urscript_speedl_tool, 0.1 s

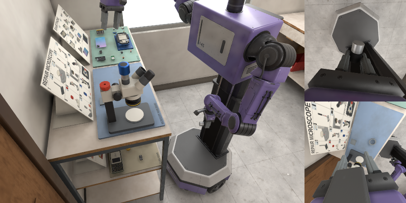R -192 393 893, -23 97 -13, 69 25 68, 55. L 350 1019 839, 2 100 3, -4 -2 100, 34. Base. Camera 1607, 0 70 72, 100 0 0

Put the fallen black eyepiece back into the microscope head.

speedl(in_tool([0.000, 0.000, 0.000, 0.00, 0.00, 0.00]), a=5) # right
rq_move(106) # right
speedl(in_tool([0.181, -0.073, -0.105, -1.01, 0.82, 0.46]), a=5) # left
rq_move(175) # left
set_base([0.000, 0.000, 0.00])
